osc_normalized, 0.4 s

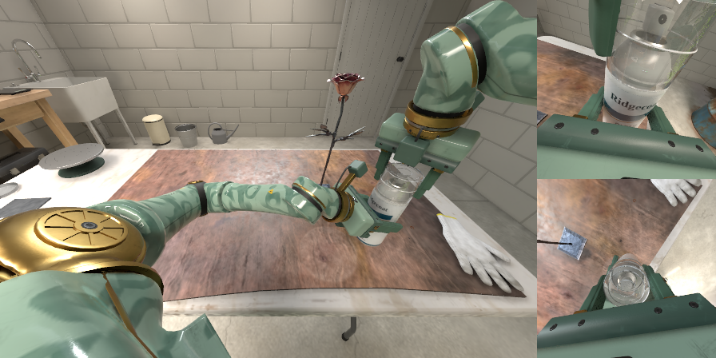R 575 74 1003, 20 -2 -98, -9 -100 0, 63. L 578 70 909, 76 -54 -37, -58 -82 0, 65. Camera 201 61 1225, 55 56 -62, 71 -71 0

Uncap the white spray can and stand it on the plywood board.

[0.001, 0.002, 0.050, 0.002, 0.000, 0.000, 0.04, 0.000, 0.000, 0.000, 0.000, 0.000, 0.000, -0.01]
